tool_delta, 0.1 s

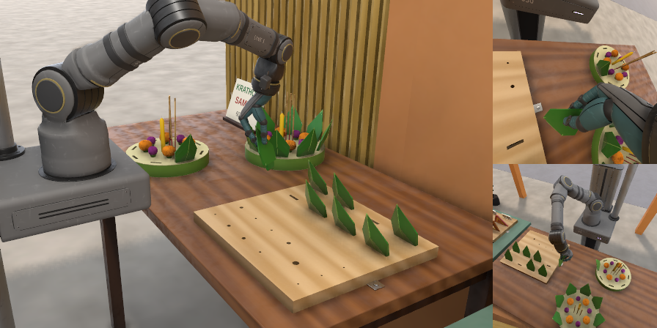R 35 393 1159, 33 92 -22, -81 40 44, 3, tips 13 31 105, 18 46 106, 4 46 106. Base. Camera 507, 0 36 93, 100 0 0

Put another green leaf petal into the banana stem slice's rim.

R487523485497519542497t501509497i499493498m500496498 B500500500
